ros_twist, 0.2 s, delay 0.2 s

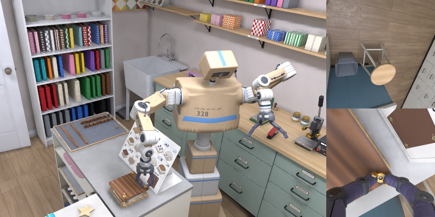R 447 -456 939, 0 0 -100, 14 99 0, 9, tips 0 -13 145, 0 12 146. L 420 205 1193, 42 7 -91, 68 63 37, 126, tips 0 101 127, 0 -100 130. Base. Camera 1578 -585 2031, -87 16 -48, 15 99 5

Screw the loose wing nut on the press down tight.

right_twist: {linear: {x: -0.001, y: -0.001, z: 0.002}, angular: {x: 0.00, y: 0.01, z: -0.82}}
right_gripper: {position: 0.000}
right_thumb: {thumb_x: 0.000, thumb_y: 0.000, thumb_z: 0.000}
right_index: {index_x: 0.000, index_y: 0.000, index_z: 0.000}
left_twist: {linear: {x: 0.000, y: 0.000, z: 0.000}, angular: {x: 0.00, y: 0.00, z: 0.00}}
left_gripper: {position: 0.126}
left_thumb: {thumb_x: 0.000, thumb_y: 0.000, thumb_z: 0.000}
left_index: {index_x: 0.000, index_y: 0.000, index_z: 0.000}
cmd_vel: {linear: {x: 0.000, y: 0.000}, angular: {z: 0.00}}
